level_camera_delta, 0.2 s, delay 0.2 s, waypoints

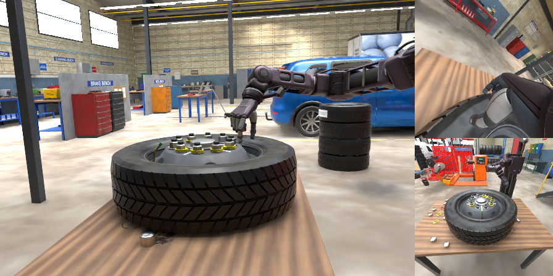R 111 173 991, -1 100 0, -65 0 -76, 33, tips 13 8 104, 13 71 105, 5 37 62, -8 33 56, -18 33 50. Base. Camera 463, -1 17 99, 100 3 0

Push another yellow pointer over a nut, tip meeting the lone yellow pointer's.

R500500501501501501501t500500500m500500500r500501499l500499499 B515333588
